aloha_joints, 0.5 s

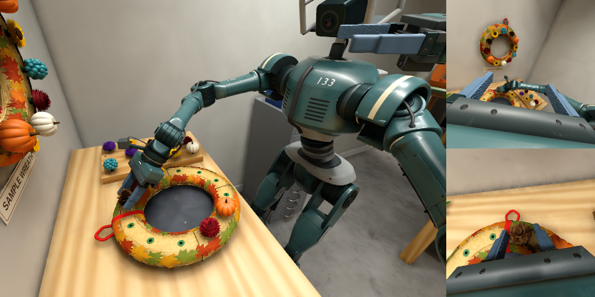R joints 78 13 -88 66 -134 57 56, 680 -30 61, 66 11 -74, 16 -99 0, 52. L joints 54 50 25 140 -82 86 33, 308 218 471, 71 -70 -7, -70 -71 11, 110. Torso joints 413. Base. Camera 649 443 473, -42 -75 -51, -89 46 5
[0.934, 0.871, 0.442, 2.437, -1.427, 1.501, 0.572, 1.00, 1.358, 0.229, -1.529, 1.156, -2.344, 0.994, 0.971, 0.47, 0.413, 0.000, 0.000, 0.000]

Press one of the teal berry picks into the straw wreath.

[0.934, 0.870, 0.442, 2.437, -1.427, 1.502, 0.572, 1.00, 1.397, 0.248, -1.507, 1.189, -2.310, 1.037, 0.950, 0.47, 0.413, 0.000, 0.000, 0.000]
